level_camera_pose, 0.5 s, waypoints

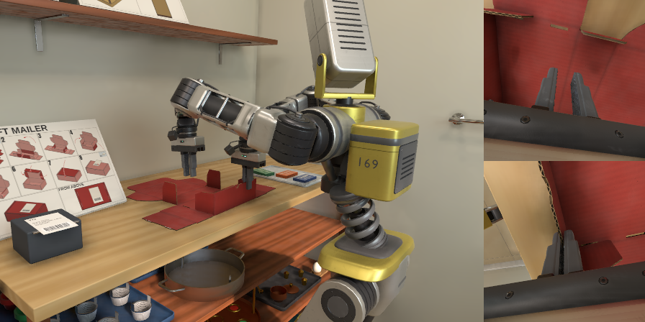R 29 354 1233, 0 100 1, -81 -1 58, 2. L -164 311 1215, 8 99 -7, -80 11 59, 20. Base. Camera 1274, 1 21 98, 100 -3 0
R507588558500600501419499558002 L459578554508599493420511559020 B500500500

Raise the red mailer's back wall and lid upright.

R507590558500600500419500558000 L432584558490599507419488558020
